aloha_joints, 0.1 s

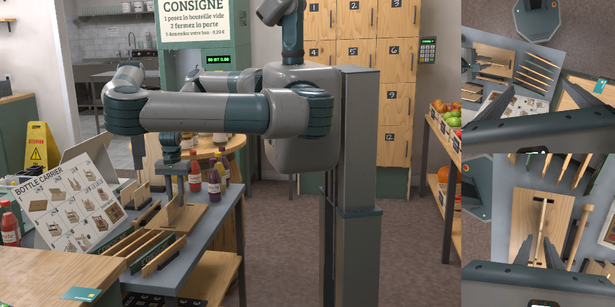R joints 91 62 -123 128 -111 65 0, 428 -337 75, -1 0 -100, 94 -35 -1, 30. L joints 95 8 -82 100 -84 98 -87, 518 -66 335, 0 0 -100, 0 100 0, 128. Torso joints 748. Base. Camera 383 1298 724, -10 -96 -28, -99 12 -5
[1.658, 0.147, -1.426, 1.750, -1.459, 1.710, -1.525, 1.00, 1.593, 1.087, -2.155, 2.228, -1.929, 1.127, 0.001, 0.23, 0.748, 0.000, 0.000, 0.000]

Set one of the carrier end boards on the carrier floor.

[1.658, 0.146, -1.426, 1.749, -1.459, 1.710, -1.525, 1.00, 1.593, 1.087, -2.155, 2.228, -1.929, 1.126, 0.001, 0.23, 0.748, 0.000, 0.000, 0.000]
